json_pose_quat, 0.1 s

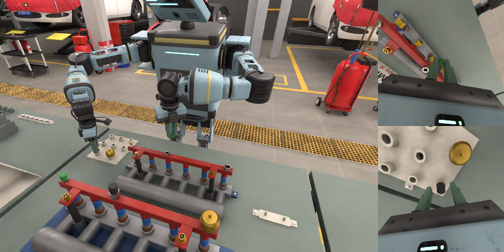R 465 -311 902, 0 0 -100, 78 63 0, 44. L 421 67 1034, -1 0 -100, -64 77 0, 15. Base. Camera 1019 340 1486, -80 -27 -54, -32 95 0
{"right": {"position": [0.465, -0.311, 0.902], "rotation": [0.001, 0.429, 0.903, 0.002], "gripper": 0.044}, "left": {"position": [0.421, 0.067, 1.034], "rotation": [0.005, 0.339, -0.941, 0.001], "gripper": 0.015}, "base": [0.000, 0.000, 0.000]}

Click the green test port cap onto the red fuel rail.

{"left": {"position": [0.451, 0.005, 1.040], "rotation": [0.002, 0.338, -0.941, 0.004], "gripper": 0.000}}
